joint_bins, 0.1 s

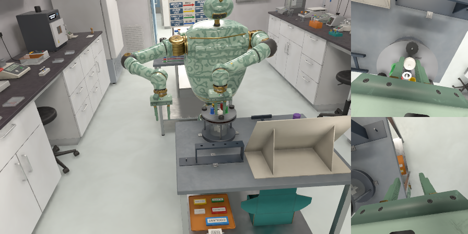R joints 83 69 -82 111 102 -92 71, 480 -349 146, 20 0 -98, 0 -100 -1, 50. L joints 106 -3 -109 72 129 -89 93, 498 -54 163, 1 1 -100, -8 -100 -1, 28. Torso joints 310. Base. Camera 1685 -284 821, -87 0 -49, 4 100 -7

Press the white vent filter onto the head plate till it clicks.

128 128 128 128 128 128 128 116 128 128 128 128 128 128 128 43 128 128 128 128
